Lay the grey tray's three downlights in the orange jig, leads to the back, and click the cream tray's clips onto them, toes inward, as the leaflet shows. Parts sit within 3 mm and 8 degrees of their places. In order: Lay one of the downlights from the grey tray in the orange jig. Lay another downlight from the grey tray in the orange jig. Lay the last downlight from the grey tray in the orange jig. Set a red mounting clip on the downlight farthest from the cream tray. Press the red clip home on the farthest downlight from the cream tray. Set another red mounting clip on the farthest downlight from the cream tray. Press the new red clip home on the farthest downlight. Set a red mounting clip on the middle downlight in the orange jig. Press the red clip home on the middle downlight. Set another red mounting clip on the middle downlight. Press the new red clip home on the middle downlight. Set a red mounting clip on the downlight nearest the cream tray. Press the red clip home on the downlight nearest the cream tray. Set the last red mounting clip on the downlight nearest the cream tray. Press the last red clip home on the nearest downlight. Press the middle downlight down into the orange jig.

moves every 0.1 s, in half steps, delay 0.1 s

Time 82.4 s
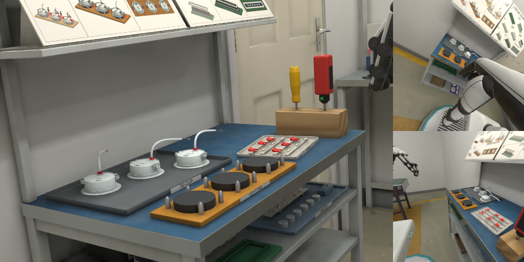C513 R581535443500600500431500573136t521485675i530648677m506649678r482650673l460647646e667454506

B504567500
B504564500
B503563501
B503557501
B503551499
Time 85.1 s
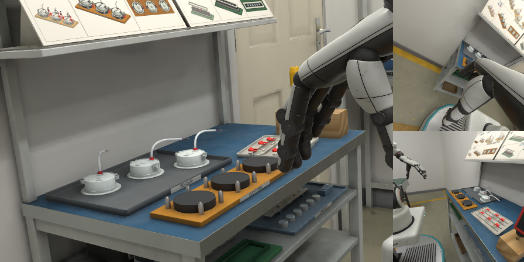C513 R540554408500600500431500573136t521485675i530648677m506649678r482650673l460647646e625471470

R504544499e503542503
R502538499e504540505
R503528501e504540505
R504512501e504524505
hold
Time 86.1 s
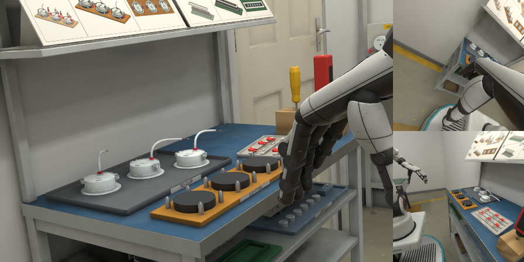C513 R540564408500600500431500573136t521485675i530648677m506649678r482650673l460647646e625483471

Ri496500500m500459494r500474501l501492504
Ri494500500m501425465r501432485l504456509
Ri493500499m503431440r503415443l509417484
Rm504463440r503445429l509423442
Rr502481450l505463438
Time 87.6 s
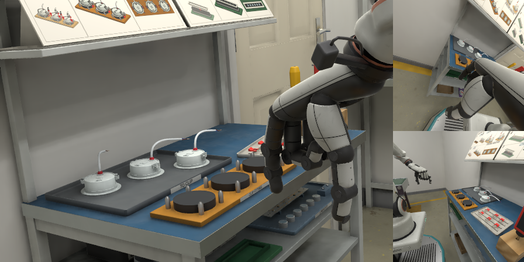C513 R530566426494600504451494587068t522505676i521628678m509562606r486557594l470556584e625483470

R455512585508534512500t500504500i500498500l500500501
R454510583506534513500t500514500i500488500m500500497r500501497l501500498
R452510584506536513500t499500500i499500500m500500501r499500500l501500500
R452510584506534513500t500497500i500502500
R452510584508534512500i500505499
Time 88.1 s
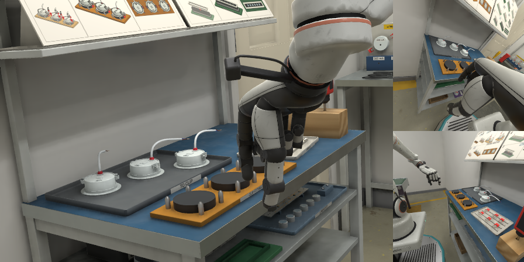C513 R517569449487598511483487598057t521513677i521621679m509562604r486557593l470556584e620483467

R452510584506536513500t500498500
R452510582506536513500
R450510584507534515500
R450510584507534515500
R452510584506534513500
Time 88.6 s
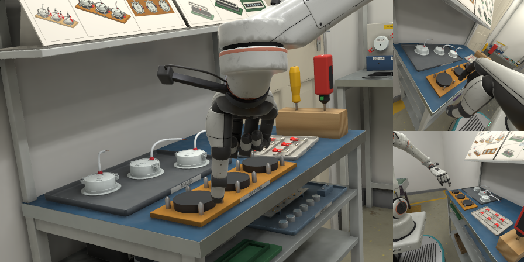C513 R503571473481596521516482597062t521509677i521623678m509562605r486557594l470556585e609485463

R452510582508534512500
R452512584507534515500
R452512584507534515500
R455512585507532515500
R455512585507534515500
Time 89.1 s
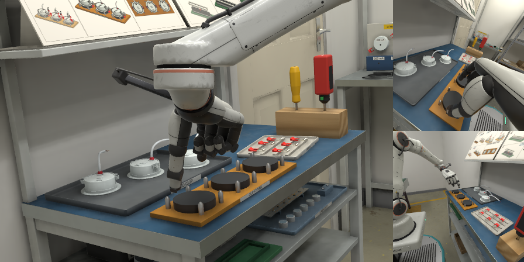C513 R489573496479593532548481586062t521509677i521623678m509562605r486557594l470556585e592490462

R457512584506534517500
R457514584506532517500
R458514588506532517500
R459514586506530517500
R459514586506530519500
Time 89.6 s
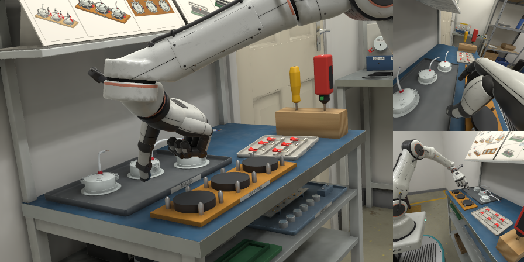C513 R477577520479588543575486565062t521509677i521623678m509562605r486557594l470556585e573499467

R461514585506530519500
R462514582506528517500
R467512577506526517500
R475510563505520515500
R484508541504512511500
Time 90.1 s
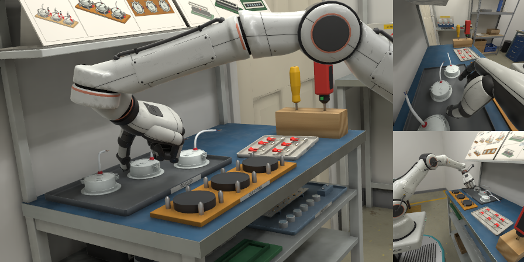C513 R466580543479582553591496541062t521509677i521623678m509562605r486557594l470556585e556515477

R494504519503506508500
hold
hold
hold
R501508516
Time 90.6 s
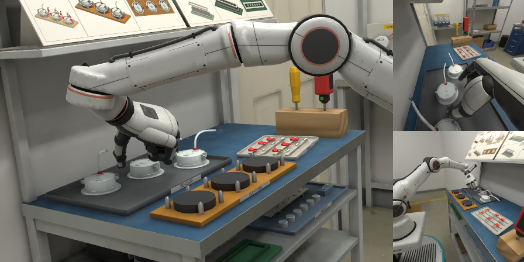C513 R464581547479581555593499537062t521509677i521623678m509562605r486557594l470556585e553520479

R497514535500502500500
R496522544
R496522539501502502500
R497522535501502502500
R498522526500502500500
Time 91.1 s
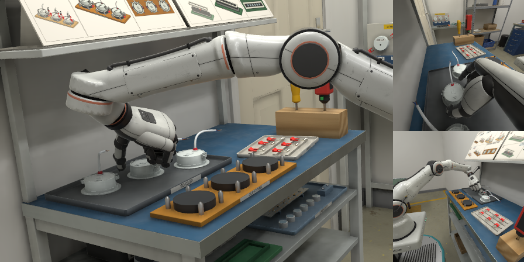C513 R462585556480581555594500535062t521509677i521623678m509562605r486557594l470556585e550525483

R503514514
R506504504501500502500
hold
Rt500502499i500496500
Rt500507499i500490500
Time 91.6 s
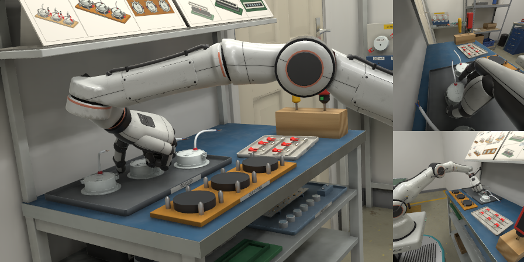C513 R462587559480581555594500534062t521509677i521623678m509562605r486557594l470556585e548529485

Rt500511499i500487493
Rt500512495i500487488
Rt500511488i500494491
Rt501507496i500498502
Rt500505505i501491504m500500496r500501497l500500497
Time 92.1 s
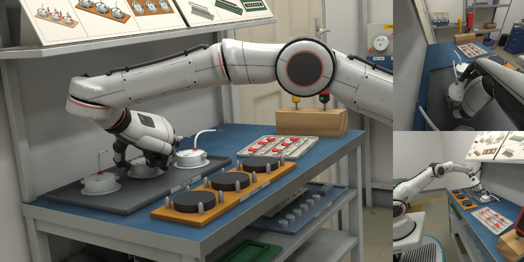C513 R462587559480581555594500535042t522523669i521611668m509562605r486557594l470556585e548529485

Rt500507507i502484502m500499495r500500496l501500496
Rt500513503i502483498m500500495r500500496
Rt501517499m500500495r500500496l501501496
Rt501521497i502484490m500500496r500500496
Rm500500496r500501496l501501497
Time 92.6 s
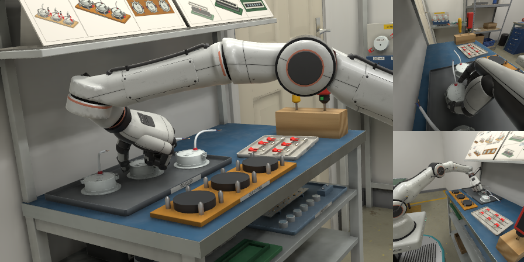C513 R462587559480581555594500535042t522520677i521607672m509562598r486557588l470557579e548529485

Ri502485492m500500496r500501496l500501497
R508500499t499520498i502486496m500500496r500501496l500501497
R510488499499498498500m500500496r500501496l500501497
R512474498499494498500
R521470493498486494500m500501497r499502498l500501498
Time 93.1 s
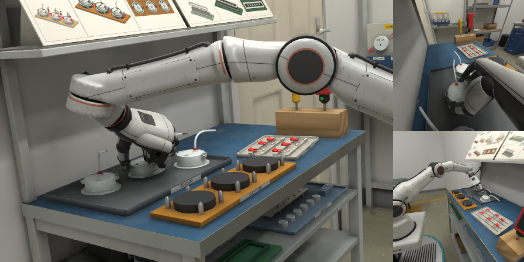C513 R462585559480581554593499536042t521520676i521606667m509562592r486558582l469558574e548528485

R530478490497478491500
R538484487496470489500i502486497m500502498r499502498
R544486485494466487500
R546486487492466488500
R547486488492466488500
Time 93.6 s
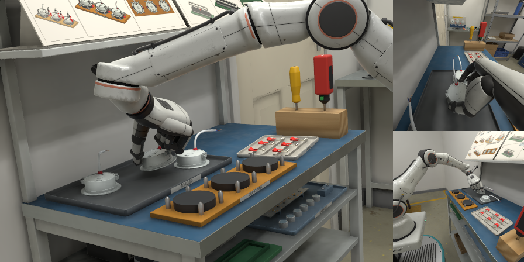C513 R470581555474585545581493558043t520520676i521606667m509564589r485560580l469559573e562510482

R552486491490464491500
R557484493489464491500
R558482497487466494500
R559482499485466494500
R562482502484468497500
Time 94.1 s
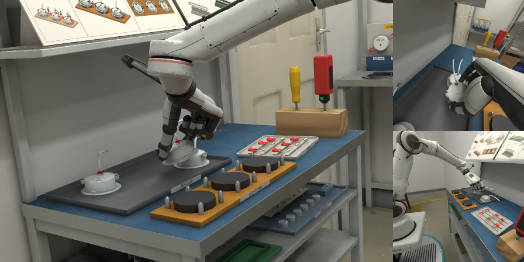C513 R485577553468592524553496584043t520520676i521606667m509564588r485560580l469559573e589491479

R565480505482468498500i502487498
R565480505483468499500t502521497
R566482507484466501500
R567488505485466505500
R568492502487466506500
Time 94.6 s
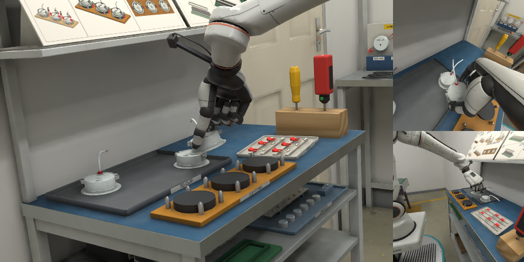C513 R500573553464593501527509596043t521521676i521607668m509564588r485560580l469559573e609485476

R565496499492466509500
R563498498496466512500
R560504497499466515500
R555506494503470516500
R549508494504474513500
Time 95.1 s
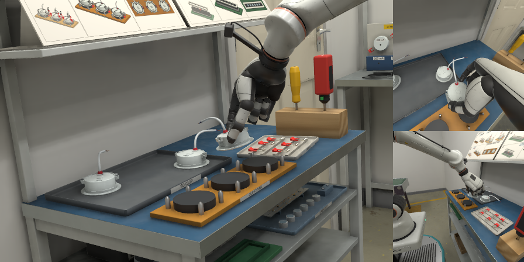C513 R515573551457589483493515599043t521522676i521608668m509564588r485560580l469559573e628483466

R540508493504478511500
R536510494504480511500
R533510493506482511500
R532510494506484511500
R529510492506484511500
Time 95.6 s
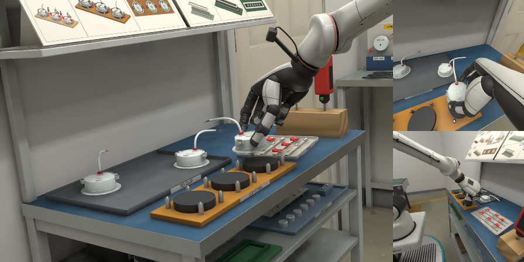C513 R524575549451584478472508596043t521522676i521608668m509564588r485560580l469559573e635485458

R527510493506484511500
R525510494506486511500
R521506495505490509500
R512504498504494505500
hold
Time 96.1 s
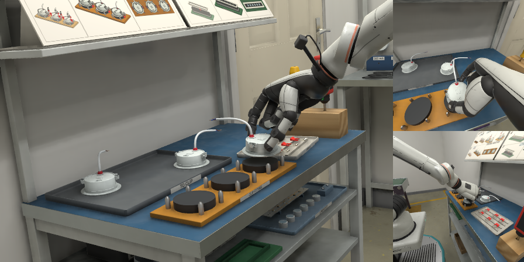C513 R530577547446581477460500592043t521522676i521608668m509564588r485560580l469559573e635485453

R501502497
hold
hold
hold
R503500497
hold
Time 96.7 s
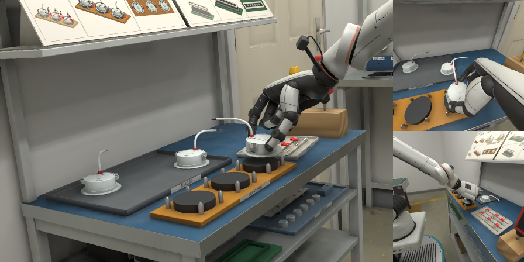C513 R530577547446581476460500592043t521522676i521608668m509564588r485560580l469559573e635485453

R504500499
Rt502519498i502485497
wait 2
R497504492497500497500
R491506486494500494500
R490510484494500494500
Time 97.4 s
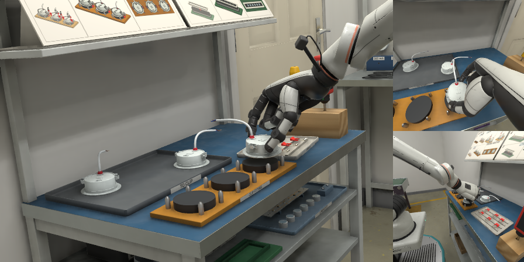C513 R529577546448581475460502592043t521521676i521607668m509564588r485560580l469559573e635485453

R492512488496498493500
R496514493
R501516496
R503512497
hold
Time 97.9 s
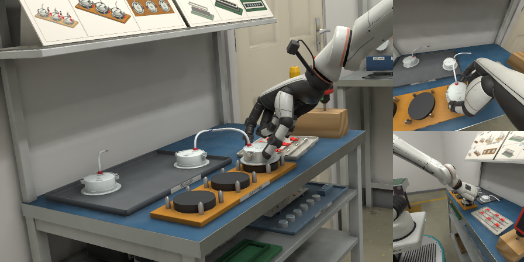C513 R528581544451583472459506591043t521521676i521607668m509564588r485560580l469559573e634485456

hold
Rt503518498i501487497
Rt503507500i501494499
Rt499500500i500500501
Rt499499501i500501503
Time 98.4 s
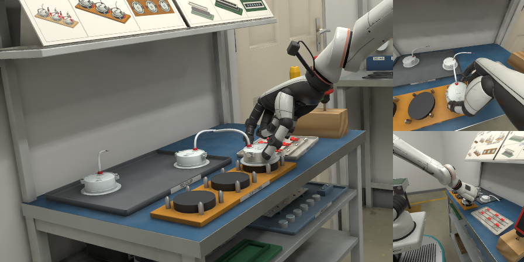C513 R528581544451583472459506591044t523520677i521608668m509564588r485560580l469559573e634485456

Rt500499501i500502504
Rt501498501i501500505
Rt501496500i501502507
Rt499497499i500505505m500498507r500500504l501497504
Rt499499499m500497510r500498505l501496505
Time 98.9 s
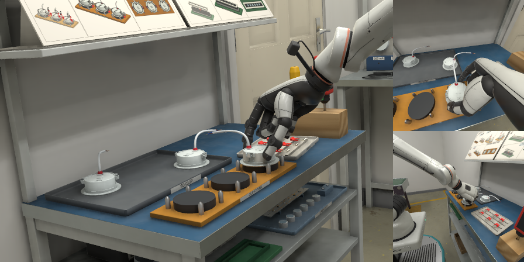C513 R528581544451583472459506591051t522516677i522613678m509563590r485560581l469558574e634485456

Rt499501500m500499512r500497510l501498507
Rt500501500i500501500m500500509
Rr500501505l501500502
Rm500500503r500500503l501500502
Rr500500503l501500502
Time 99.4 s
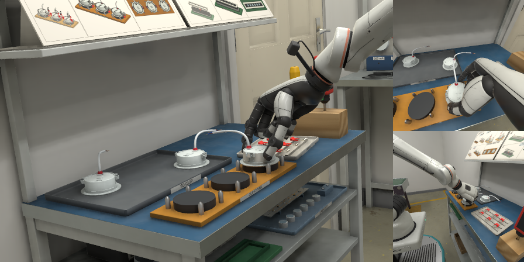C513 R528581544451583472459506591050t521517677i521615678m509562604r486558591l469556581e634485456

Rl500500503
hold
Rr500499501l501500502
Rt500499500i500501500l501500501
R502488499t500494500i500506500
R502470499499502498500t500499500i500501500
R500468506497504491500t500495500i500505500
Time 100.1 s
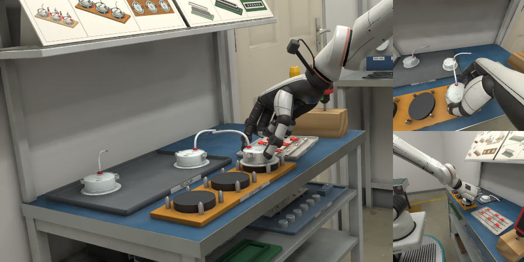C513 R528580544451583472459506591055t521514677i521619678m509562605r486557594l470556584e634485455

R495480516496506482500t500495500i500505500
R489492523498506475500
R477496527501508472500
R464496531505508471500
R444490534511504471500
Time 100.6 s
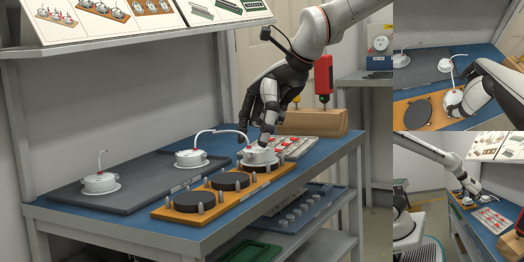C513 R525576550466590474468515593062t521509677i521624678m509562605r486557594l470556584e632484461

R427484535518502471500
R415480535522500471500
R408480535525498473500
R413488536525498475500
R418496538528500476500
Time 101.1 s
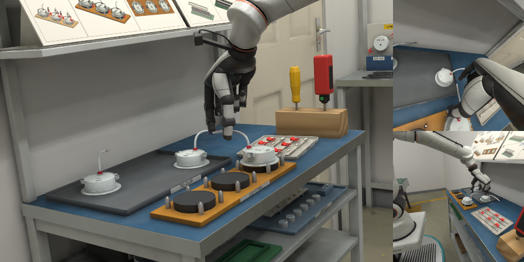C513 R505571561492599490472507596062t521509677i521624678m509562605r486557594l470556584e613484477

R429504539526502478500
R439510538525502479500
R458512531520502483500
R475510521513502489500
R491506510
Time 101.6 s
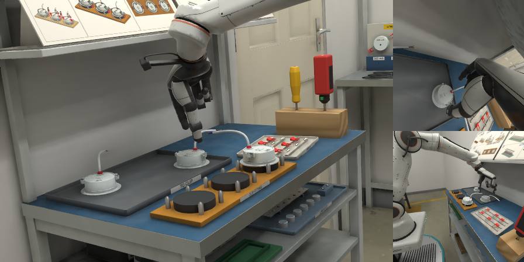C513 R490572572512599510475493596062t521509677i521624678m509562605r486557594l470556584e590492487

hold
hold
hold
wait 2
R503500501
hold
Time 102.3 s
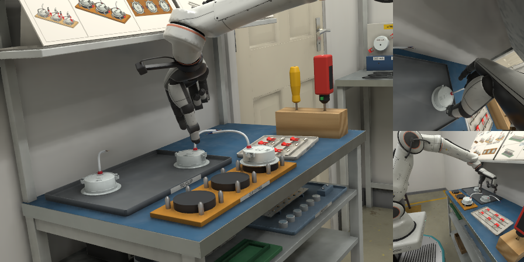C513 R489573573513598512475492596062t521509677i521624678m509562605r486557594l470556584e588493487

R504502501
hold
hold
hold
R503514497
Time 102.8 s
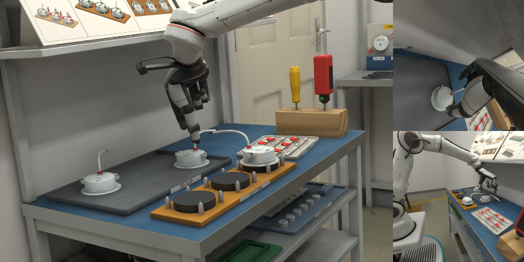C513 R489573574513598512475492596062t521509677i521624678m509562605r486557594l470556584e588493488

R503528495500498500500
R502538493
R502540493500498500500
R501538496501498502500
R503536495501498502500
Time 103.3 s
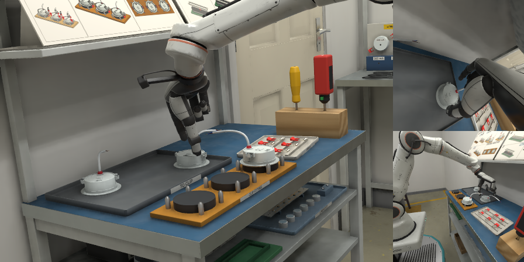C513 R489581572513598512473492596062t521509677i521624678m509562605r486557594l470556584e587493488

R503530497
R503528497500498500500
R504516499
R504506499
hold
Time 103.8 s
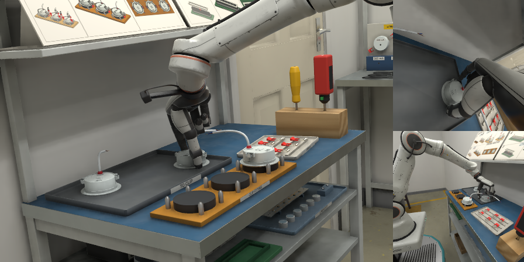C513 R489587572513598513472491596062t521509677i521624678m509562605r486557594l470556584e586494488

Rt500503500i500496500
Rt500508500i500491500
Rt500511499i500487495
Rt500511495i500488489
Rt500510489
Rt501507494i500498501
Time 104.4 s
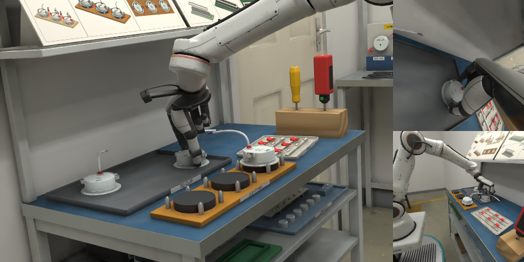C513 R489587572513598512472491596044t522520675i521610672m509562605r486557594l470556584e586494488

Rt500506504i501492504m500500497r500501497l500500498
Rt500509507i502484502m500500495r500500496l501500496
Rt500513504i502482498r500500496l501501496
Rt502516499m500500495r500500496l501501496
Rt502519498i502484494m500500496r500500496l501501496
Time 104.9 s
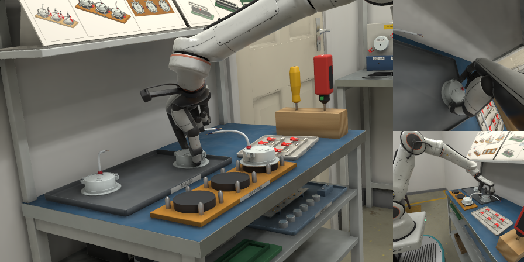C513 R489587572512598512472492596042t521521676i522608673m509562600r486557590l470556581e586494488

Rm500500496r500501496
Rm500500496r500501496l500501497
R501504497i502485496m500500496r500501496l500501497
R490500491m500500496r500501496l500501497
R478494480m500501496r500501497l500501497
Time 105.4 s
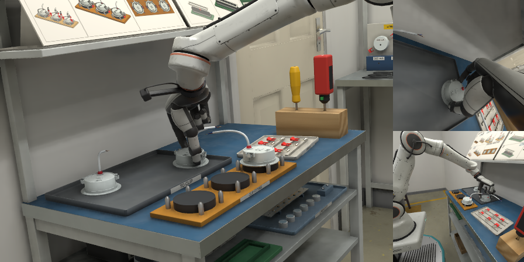C513 R489587572513598512472492596042t521521676i522607671m509562594r486558584l470558575e586494488

R478488465500490500500
R485484455498478501500i501486497m500502498r499502498l500501499
R498480450497470499500
R509478451496466499500
R514478449494464500500
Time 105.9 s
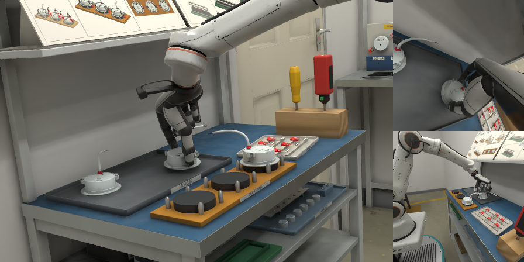C513 R484584562512598513459493591043t522520676i522607670m509564589r486560580l469559572e588492485

R516478446494462500500
R514480442496462499500
R513480439496462501500
R512482435494462502500
R511482433494462502500
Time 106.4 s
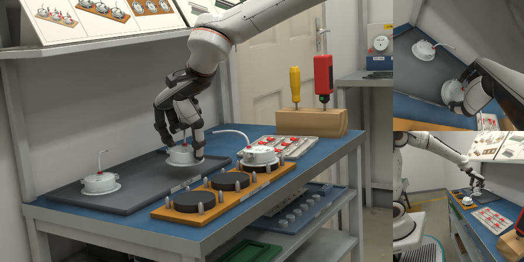C513 R486578548508599513430496571043t522520676i521607670m509564589r486560580l469560572e602486479

R510484429496462501500
R510484425497462503500
R509486421497462503500
R509490421499462503500
R509494419499464503500
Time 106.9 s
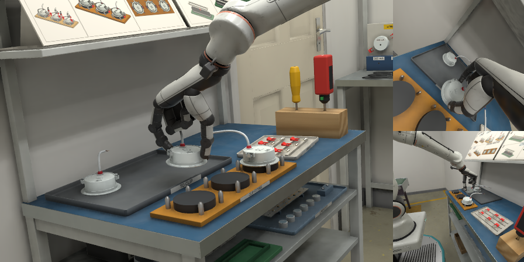C513 R488574528502599514409496542043t522520676i521607670m509564589r486560580l469560572e614484473

R510498418499464503500
R512502416499462503500
R512504416499462503500
R510506416499464504500
R510508418499466504500
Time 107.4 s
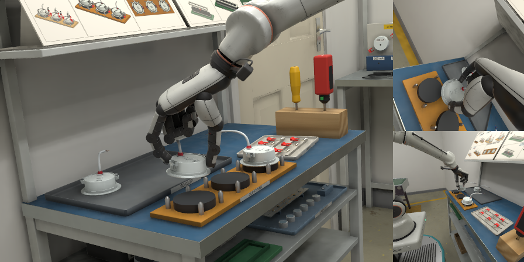C513 R489574506495599515400494508043t522520676i521607670m509564589r486560580l469560572e624483470

R510508435499474503500t501520497i502487498r500501499
R508506455499482503500
R504504475498490501500
hold
hold
